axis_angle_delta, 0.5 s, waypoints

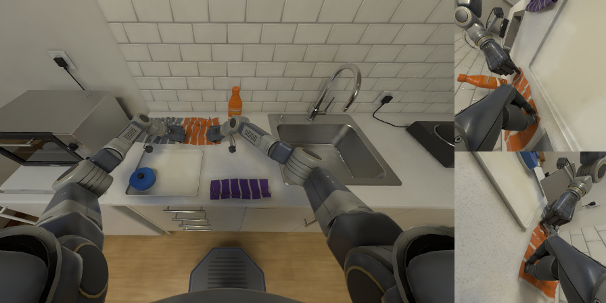R 668 64 925, 44 0 -90, 1 100 0, 0, tips 13 42 125, 17 50 125, 6 45 63, -10 43 56, -22 42 51. L 667 247 925, 44 0 -90, 1 100 0, 0, tips 14 -39 126, 16 -52 126, 6 -45 63, -10 -43 56, -22 -42 51. Base. Head 0 52. Camera 109 1 1540, 62 0 -78, 0 -100 0

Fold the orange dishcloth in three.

right position: 0.0 0.2 -0.2; rotation: -0.87 0.50 -0.03 0.2; gripper: 0.0; thumb: 0.4 2.0 -0.8; index: 0.3 -2.0 -0.8; middle: 0.0 0.0 0.0; ring: 0.0 0.0 0.0; little: 0.0 0.0 0.0
left position: -0.1 -0.2 -0.2; rotation: 0.08 0.98 -0.16 0.3; thumb: 0.3 -2.1 -0.8; index: 0.4 1.9 -0.8; middle: 0.0 0.0 0.0; ring: 0.0 0.0 0.0; little: 0.0 0.0 0.0
base: 0.0 0.0 0.0
